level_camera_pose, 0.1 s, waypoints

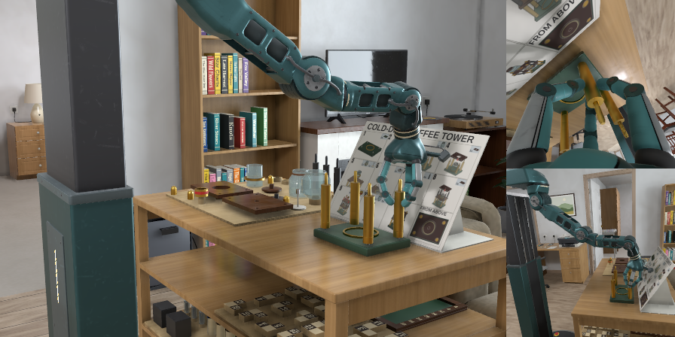R 345 337 1441, -15 96 -23, -53 -27 -80, 22, tips 0 -19 152, 17 10 152, -17 10 152. Base. Camera 1273, 0 18 98, 100 1 0
R586584610485596477447473420022t500500500i500500500m500500500 B500500500

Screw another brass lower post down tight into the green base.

R586585610507596473521472406031t500495499i503501499m496502499
